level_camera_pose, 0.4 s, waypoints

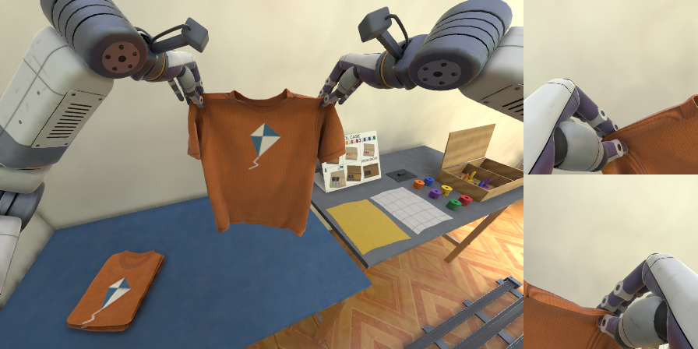R 145 97 449, -40 79 46, 1 -50 87, 0, tips 14 41 124, 22 51 126, 6 50 126, -12 47 122, -28 49 109. L -143 99 450, 14 86 49, 0 50 -87, 0, tips 17 -39 126, 20 -51 126, 8 -51 127, -13 -47 122, -28 -49 109. Base. Head 0 34. Camera 699, 0 57 82, 100 0 0
R536524362460579546501450587000t500500500i500500500m500500500r500500500l500500500 L464525363514586549500550413000t500500500i500500500m500500500r500500500l500500500 B500500500 E500500

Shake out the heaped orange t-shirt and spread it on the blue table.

R537524362460579546501450587000t505533483i497479490m499489494 Lt503464482i499521491m496513493 B500499501 E500501
